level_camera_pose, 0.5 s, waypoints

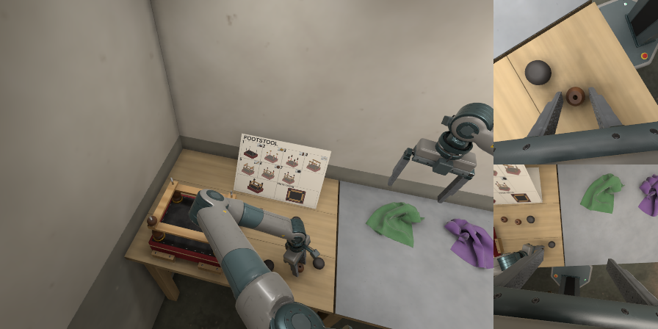R 517 660 472, 0 100 0, 91 0 -42, 128. L 249 1158 417, 21 97 -15, -59 0 -81, 53. Base. Camera 1176, 2 76 64, 100 -3 0
R629665368500600500591500458128 L562789354521597485441500419053 B500500500

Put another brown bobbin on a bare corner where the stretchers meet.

L563790354521597484441500419000
